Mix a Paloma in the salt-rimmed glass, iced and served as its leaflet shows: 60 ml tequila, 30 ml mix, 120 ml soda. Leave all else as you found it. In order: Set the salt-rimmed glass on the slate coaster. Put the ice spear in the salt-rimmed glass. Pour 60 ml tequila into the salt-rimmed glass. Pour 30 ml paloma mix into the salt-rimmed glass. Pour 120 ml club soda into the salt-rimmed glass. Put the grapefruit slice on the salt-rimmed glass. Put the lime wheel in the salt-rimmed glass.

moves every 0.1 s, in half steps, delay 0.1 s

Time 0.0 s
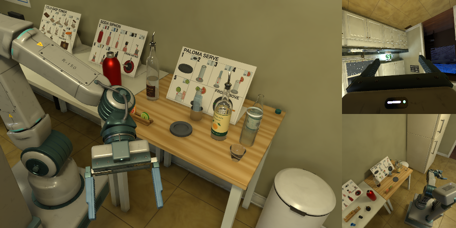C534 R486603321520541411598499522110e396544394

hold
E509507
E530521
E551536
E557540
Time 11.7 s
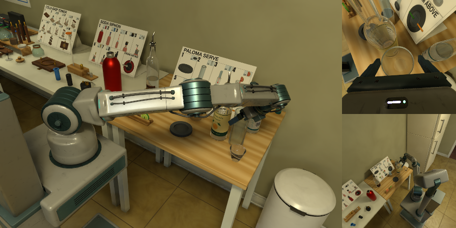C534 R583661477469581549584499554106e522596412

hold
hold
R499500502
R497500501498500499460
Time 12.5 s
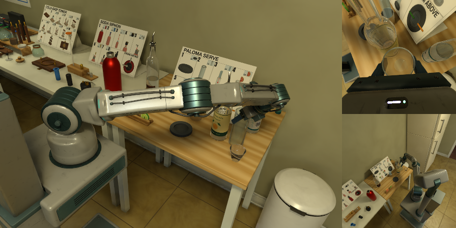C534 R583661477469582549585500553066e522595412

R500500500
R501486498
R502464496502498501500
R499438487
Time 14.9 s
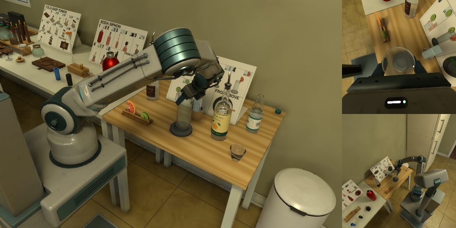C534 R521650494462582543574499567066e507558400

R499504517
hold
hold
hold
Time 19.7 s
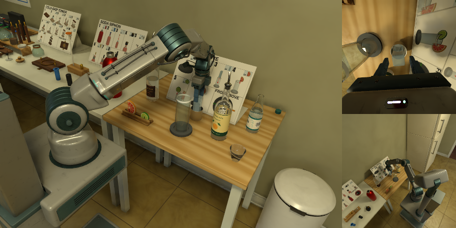C534 R543663522501600500548500588058e505570450

R500500500502500501462
hold
hold
hold
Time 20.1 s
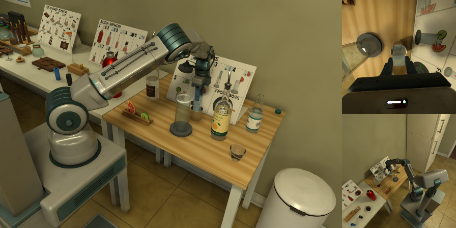C534 R543663522500600501548499588034e505569449

R500496500
R501474498e501492494
R501444498e494478489
R499414497e486464487
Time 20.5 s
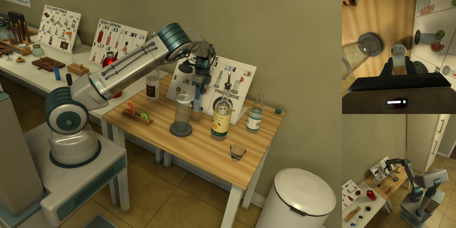C534 R543660522500600501548499588033e505569449

R497396497e480454487
R491392490e476448481
R481394479e473442473
R470400468498502499500e468438462
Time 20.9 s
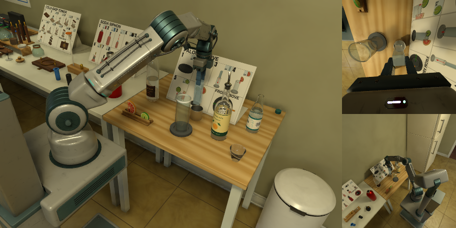C534 R541638520500600501548499588033e501559445

R465402461500504500500
R458412451500504500500
R452422444499506502500
R449444432499508502500
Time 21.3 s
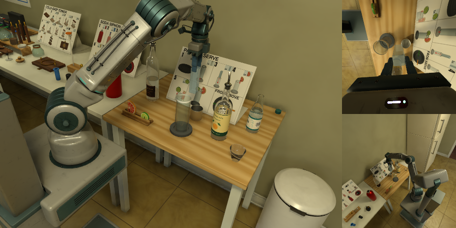C534 R533619511501600501550499587033e493545436

R449468426499508502500e448440438
R461496435500506500500e460458448
R473514451500506500500
R486516477
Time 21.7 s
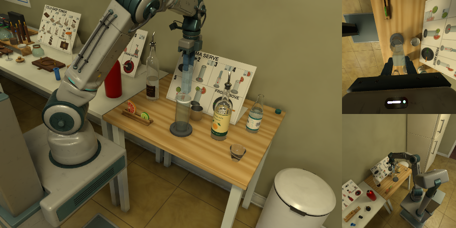C534 R524614497501600501554499584033e482533424

hold
R500500500
hold
R500502500
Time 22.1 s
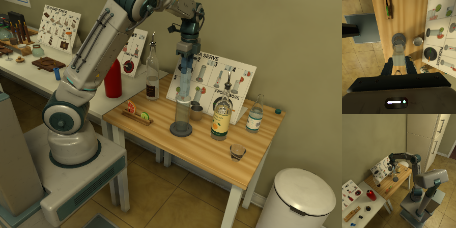C534 R523615495500600501555499583033e480531422

R501516503497500501500
R502534505
R503554503
R500568500
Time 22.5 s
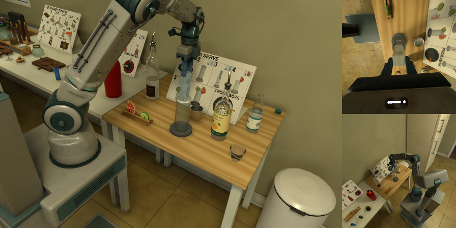C534 R523620496500600500555500583033e482533423

R499576497e529522508
R501578498e533526510
R500576500e529526513
R498570499e524524515
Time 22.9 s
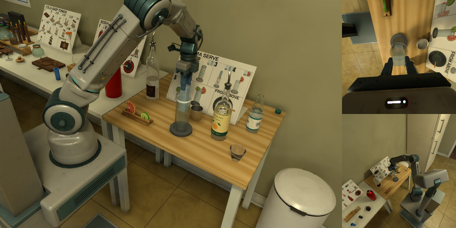C534 R523637496500600500555501583033e488537425

R498554499e519520512
R500538500e514516508
R500530500e512512507
R498526499e510510507
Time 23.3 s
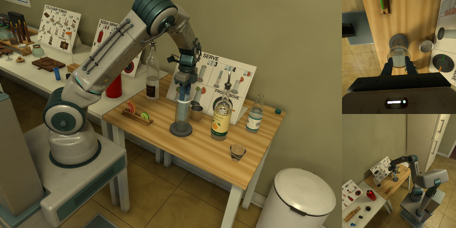C534 R523648496500600500555500583033e492542428

R498528499e510512507
R501526498500500500514
R500514500500500500503
hold
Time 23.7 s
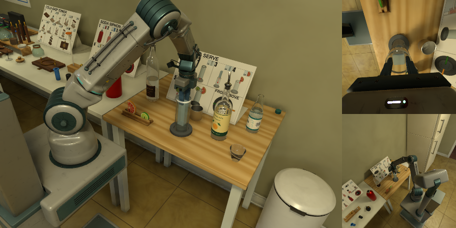C534 R523653496500600500555500583037e494544429

R500504500
R500504500500500500490
hold
hold
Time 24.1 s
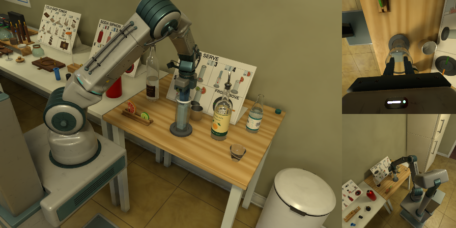C534 R523654496500600499555501583025e494544430

hold
hold
R500476500
R500452500
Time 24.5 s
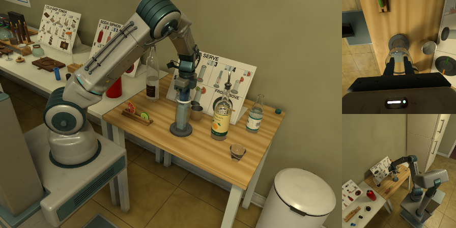C534 R523653496500600499555501583025e494544430

R499436502
R497438503502500501514e481478483
R490454509507504505500
R481474514510510511521
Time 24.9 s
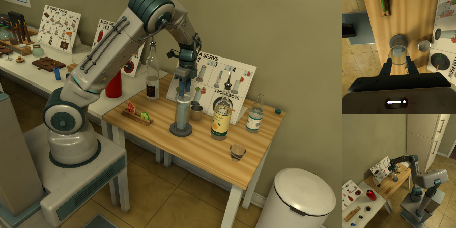C534 R522641496500600501556499583039e490540427

R470492524515516515500
R464502532520518520519
R461506535524518521500
R459506534524520521515
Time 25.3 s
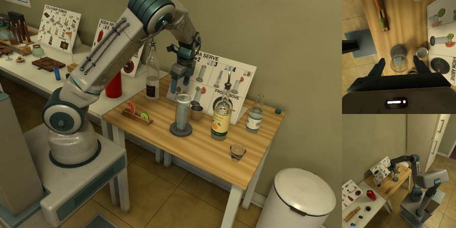C534 R516639502489598514565497576079e490539424

R457506538524522521500e518514478
R458506541524522519508e520516478
R458506543523522517500e517514481
R456504546524522515500
